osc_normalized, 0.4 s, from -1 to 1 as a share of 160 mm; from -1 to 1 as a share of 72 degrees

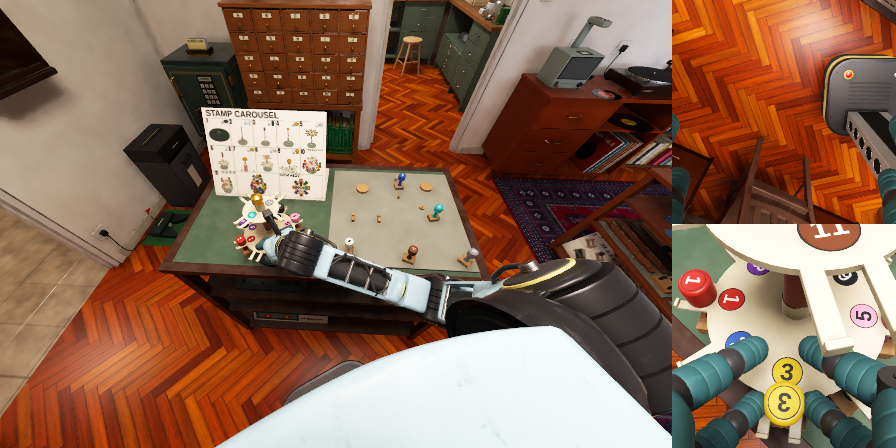R 476 -29 123, 69 15 -70, 22 -98 1, 16, tips 19 -16 131, 19 16 131, -19 18 132, -19 -18 132. L 292 450 398, 0 0 -100, 0 -100 0, 112, tips 19 66 131, 19 -66 131, -19 -66 131, -19 66 131. Base. Head -26 52. Camera 119 -30 622, 55 -27 -79, -44 -90 0

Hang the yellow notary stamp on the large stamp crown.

[0.035, -0.120, 0.001, -0.002, 0.000, 0.228, 0.71, 0.000, 0.000, 0.000, 0.000, 0.000, 0.000, 0.000, 0.000, -0.006, 0.000, 0.006, -0.006, 0.000, 0.000, 0.000, 0.000, 0.000, 0.000, -1.00, 0.000, 0.000, 0.000, 0.000, 0.000, 0.000, 0.000, 0.000, 0.000, 0.000, 0.000, 0.000, 0.000, 0.000, 0.000, 0.000, 0.000]
